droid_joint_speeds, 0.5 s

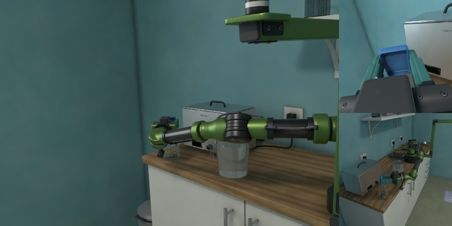R joints -36 88 -61 38 -55 65 92, 701 34 147, 63 -78 2, -78 -63 0, 49. Camera -253 850 427, 75 -64 -19, -66 -75 -5

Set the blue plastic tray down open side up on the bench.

[-0.33, -0.58, 0.32, 0.67, 0.23, -0.20, -0.24, 0.58]
